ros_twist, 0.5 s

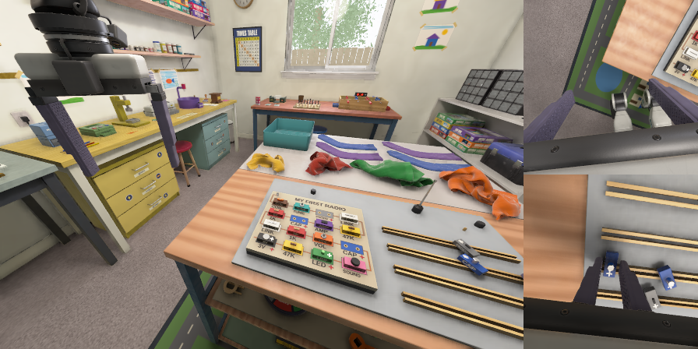R 211 -646 43, 8 -5 -100, 54 84 1, 29. L 486 147 277, 0 0 -100, 0 -100 0, 128. Base. Camera 157 -20 430, 83 -19 -53, -22 -97 0

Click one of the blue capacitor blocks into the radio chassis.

right_twist: {linear: {x: 0.000, y: 0.000, z: -0.015}, angular: {x: 0.00, y: 0.00, z: 0.00}}
right_gripper: {position: 0.000}
left_twist: {linear: {x: 0.000, y: 0.000, z: 0.000}, angular: {x: 0.00, y: 0.00, z: 0.00}}
left_gripper: {position: 0.128}
cmd_vel: {linear: {x: 0.000, y: 0.000}, angular: {z: 0.000}}
